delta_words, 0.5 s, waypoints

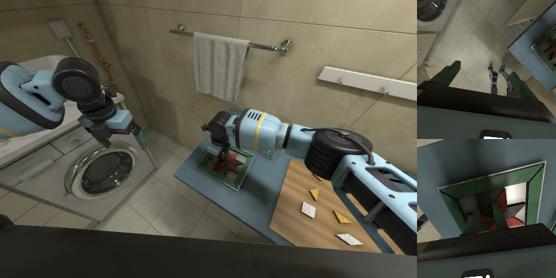R 43 539 363, 0 100 0, 53 0 85, 29. L -264 342 278, 0 100 0, 100 0 -6, 110. Base. Camera 1352, 0 75 66, 100 0 0

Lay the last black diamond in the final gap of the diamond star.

R right 1 down 5 tipaway 0 close 6 B500500500
